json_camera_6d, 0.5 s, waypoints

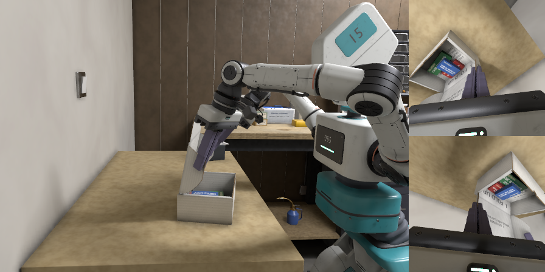R 28 36 1125, -66 75 -7, 39 26 -88, 2. L -12 77 859, -35 88 32, -63 3 -78, 2. Base. Camera 404, 2 -98 -18
{"right": {"position": [0.028, 0.036, 1.125], "rotation": [0.642, 0.607, 0.468, 0.394, 0.263, -0.881], "gripper": 0.002}, "left": {"position": [-0.012, 0.077, 0.859], "rotation": [0.696, 0.475, -0.539, -0.626, 0.033, -0.779], "gripper": 0.002}, "base": [0.000, 0.000, 0.000]}

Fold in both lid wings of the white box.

{"right": {"position": [0.038, 0.050, 1.095], "rotation": [0.660, 0.749, 0.052, -0.124, 0.177, -0.976], "gripper": 0.000}, "left": {"position": [0.007, 0.080, 0.885], "rotation": [0.879, 0.475, -0.037, -0.137, 0.178, -0.974], "gripper": 0.000}, "base": [0.000, 0.000, 0.000]}
